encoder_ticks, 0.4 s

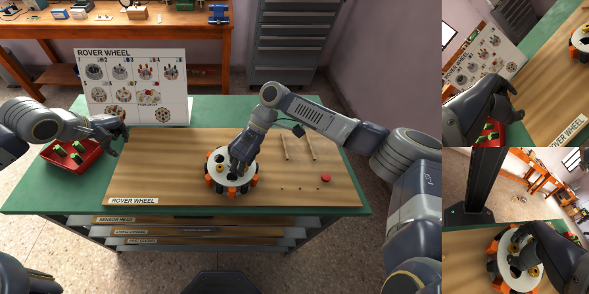R joints 26 74 -88 67 111 -89 -96, 452 -74 92, 0 0 -100, -72 70 0, 30, tips 15 24 125, 24 69 125, 6 69 126, -10 41 66, -21 39 59. L joints 79 83 -90 109 72 -57 18, 475 295 174, 0 0 -100, -96 26 0, 23, tips 15 -20 125, 15 -73 126, 7 -44 74, -10 -40 66, -21 -39 60. Torso joints 605. Base. Head 0 52. Camera 109 1 639, 61 0 -79, 0 -100 0
2348,2886,1043,2814,3314,1038,950,30,15,24,125,24,69,125,6,69,126,-10,41,66,-21,39,59,2948,2990,1023,3293,2869,1403,2252,23,15,-20,125,15,-73,126,7,-44,74,-10,-40,66,-21,-39,60,605,0,0,2048,2049,2640

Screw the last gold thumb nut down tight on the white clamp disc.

2195,2940,996,2685,3307,863,612,18,14,28,125,24,61,125,6,64,126,-10,41,66,-21,39,59,2949,2991,1024,3295,2870,1402,2253,23,15,-20,125,14,-73,126,6,-43,74,-10,-40,66,-21,-39,60,604,0,0,2048,2050,2639
